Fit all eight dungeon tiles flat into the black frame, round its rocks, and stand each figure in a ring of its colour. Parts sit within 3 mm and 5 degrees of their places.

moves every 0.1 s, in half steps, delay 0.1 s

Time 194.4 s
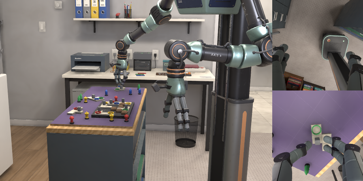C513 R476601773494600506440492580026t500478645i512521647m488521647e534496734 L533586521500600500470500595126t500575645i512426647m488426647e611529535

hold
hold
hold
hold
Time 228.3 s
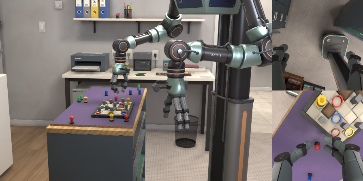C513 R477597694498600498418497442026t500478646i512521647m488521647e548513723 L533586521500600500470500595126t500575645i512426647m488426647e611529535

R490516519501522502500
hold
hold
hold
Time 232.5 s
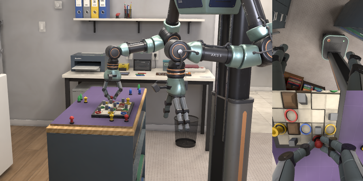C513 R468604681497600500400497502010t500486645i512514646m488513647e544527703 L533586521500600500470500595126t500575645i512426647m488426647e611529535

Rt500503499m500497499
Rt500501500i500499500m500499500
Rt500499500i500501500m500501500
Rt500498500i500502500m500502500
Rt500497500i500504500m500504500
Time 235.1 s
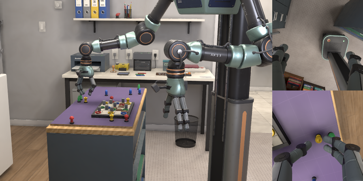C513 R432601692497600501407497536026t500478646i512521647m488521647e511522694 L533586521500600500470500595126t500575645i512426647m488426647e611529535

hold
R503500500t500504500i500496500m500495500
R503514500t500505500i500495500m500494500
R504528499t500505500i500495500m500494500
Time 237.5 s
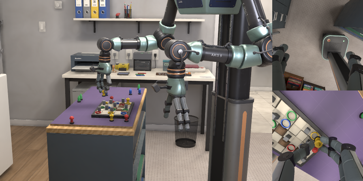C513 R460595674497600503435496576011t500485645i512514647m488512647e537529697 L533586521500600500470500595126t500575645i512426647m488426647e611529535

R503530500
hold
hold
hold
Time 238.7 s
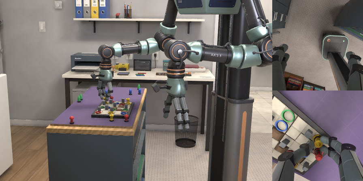C513 R460603674498600502437497577011t500485645i512514647m488512647e537531693 L533586521500600500470500595126t500575645i512426647m488426647e611529535

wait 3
Rt500503499m500498499
Rt500501500i500499500m500499500
Rt500499500i500501500m500501500
Rt500498500i500502500m500502500
Rt500497500i500504500m500504500
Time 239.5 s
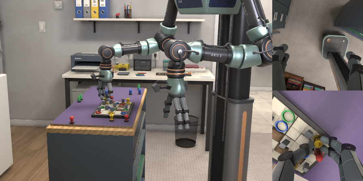C513 R460603674498600502437497577012t500484645i512514647m488513647e537531693 L533586521500600500470500595126t500575645i512426647m488426647e611529535

Rt500496500i500505500m500505500
Rt500495500i500506500m500507500
Ri500504500m500505500
hold
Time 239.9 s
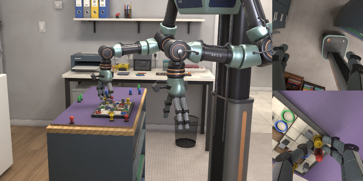C513 R460603674498600502437497577023t500480645i512520647m488519647e537531693 L533586521500600500470500595126t500575645i512426647m488426647e611529535

hold
R501496502
R501492502
R501486502
R503470503
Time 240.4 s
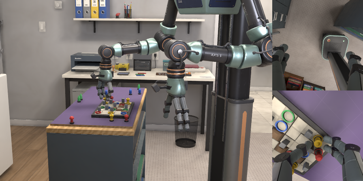C513 R460602674498600502437497577025t500478645i512521647m488521647e537531693 L533586521500600500470500595126t500575645i512426647m488426647e611529535

R502458509500502500500
R501462531500506500500
R499478562500510500500
R497490593500516500500
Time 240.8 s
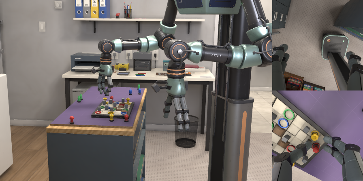C513 R460596678497600503439496579026t500478645i512521647m488521647e537529698 L533586521500600500470500595126t500575645i512426647m488426647e611529535

R494498612500518500500
R494500620500520500500
R494498620500520500500
R494498620500520500500
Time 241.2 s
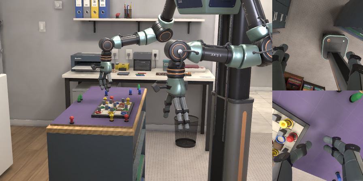C513 R459595700498600503449497586026t500478645i512521647m488521647e535519714 L533586521500600500470500595126t500575645i512426647m488426647e611529535

R494500620500520500500
R494512617500520500500
R494524612501518502500
R496526583501514502500
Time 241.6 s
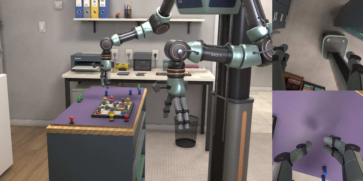C513 R457597725499600503462497593026t500478645i512521647m488521647e532509725 L533586521500600500470500595126t500575645i512426647m488426647e611529535

R498520555501510502500
R501510526
hold
hold
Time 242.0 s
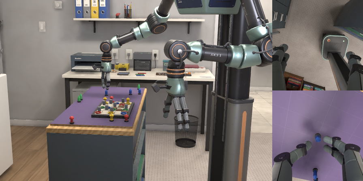C513 R456601735499600503468497595026t500478645i512521647m488521647e529508724 L533586521500600500470500595126t500575645i512426647m488426647e611529535

hold
hold
R500516500t500504500i500496500m500496500
R499532498499498498500t500505500i500495500m500495500
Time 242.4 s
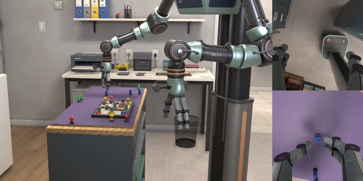C513 R456601735498600503468496595025t500478645i512521647m488521647e529508724 L533586521500600500470500595126t500575645i512426647m488426647e611529535

R500534494t500505500i500495500m500495500
R502522496t500505500i500495500m500495500
R504512499t500505500i500495500m500495500
Rt500505500i500495500m500495500
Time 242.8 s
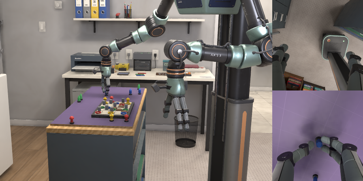C513 R456608735499600503467497594013t500485645i512515647m488515647e526512719 L533586521500600500470500595126t500575645i512426647m488426647e611529535

Rt500505500i500495500m500495500
R500496500t500505500i500494500m500495500
R500490500t500499500i500494500m500499500
R500482497i500494499
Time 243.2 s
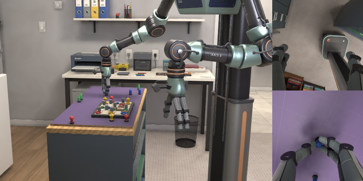C513 R456608735499600503467497594005t500489646i512510647m488511648e526512719 L533586521500600500470500595126t500575645i512426647m488426647e611529535

R503466495t500504498i500498498m500496498
R504448483501498502500t500507498i500497498m500495498
R510432454500494500500i500498498
R514426419500488500500t500505499i500497499m500496499
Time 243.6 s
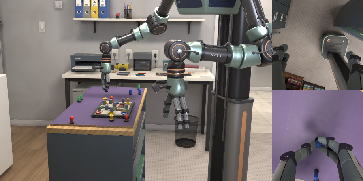C513 R456600732499600503466496594004t500489646i512509647m488510647e528509723 L533586521500600500470500595126t500575645i512426647m488426647e611529535

R517450392500484500500
R516478379500482500500t500505498i500496498
R517494371499482498500i500495498m500495498
R514496373499482498500
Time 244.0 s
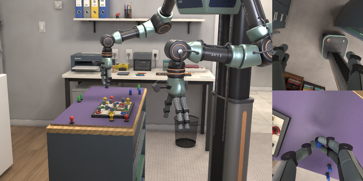C513 R459592710498600503455496589004t500489646i512509647m488510647e534508725 L533586521500600500470500595126t500575645i512426647m488426647e611529535

R517498374500482500500i500496499
R518498372500480500500
R519498374500480500500
R517498371499480498500
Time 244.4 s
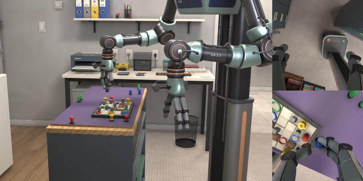C513 R462592684498600503444496583003t500489646i512509647m488510647e538522711 L533586521500600500470500595126t500575645i512426647m488426647e611529535

R517498374499482498500
R516500376500482500500
R515516396500484500500
R514532422500488500500
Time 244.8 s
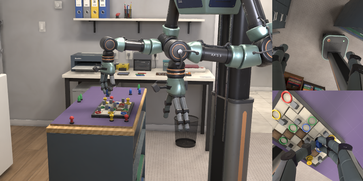C513 R465592658498600503433497575003t500489646i512509647m488510647e541533685 L533586521500600500470500595126t500575645i512426647m488426647e611529535

R507542457
R504544483
R502530499498500501500
hold
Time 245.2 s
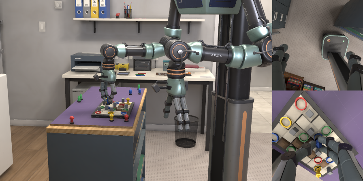C513 R466600650498600503431497572003t500489646i512509647m488510647e543535672 L533586520500600500470500595126t500575645i512426647m488426647e611529535

hold
hold
hold
hold
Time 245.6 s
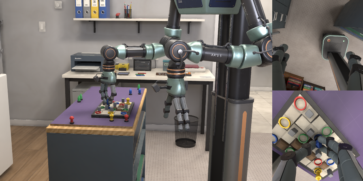C513 R466601650498600502431497572003t500489646i512509647m488510647e543536672 L533586521500600500470500595126t500575645i512426647m488426647e611529535

R503498503
hold
R503498503
hold
hold
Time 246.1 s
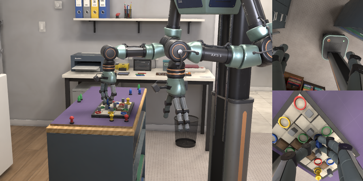C513 R466601650498600502431497572003t500489646i512509647m488510647e543536673 L533586521500600500470500595126t500575645i512426647m488426647e611529535

hold
R500502500
R500506500
R500510500
R501510502
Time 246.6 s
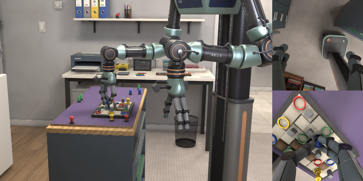C513 R466602650498600502431497572003t500489646i512509647m488510647e543535672 L533586521500600500470500595126t500575645i512426647m488426647e611529535

R501508502
R500506500
hold
hold
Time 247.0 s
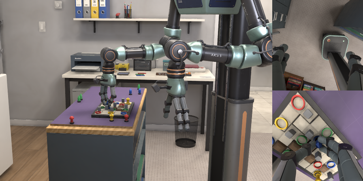C513 R466604650498600502431497572003t500489646i512509647m488510647e543535672 L533586521500600500470500595126t500575645i512426647m488426647e611529535

hold
Rt500503499i500498499m500497499
Rt500500501i500499500m500499500
Rt500498500i500502500m500502500
Rt500497500i500503500m500503500
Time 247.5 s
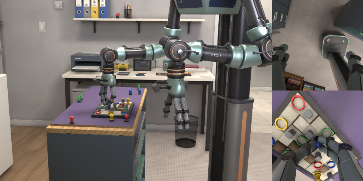C513 R466604650498600502431497572005t500488647i512509647m488511647e542535672 L533586521500600500470500595126t500575645i512426647m488426647e611529535

Rt500496499i500504500m500504500
Rt500493500i500509500m500508500
Rt500492499i500512499m500511499
Ri500509500m500507500
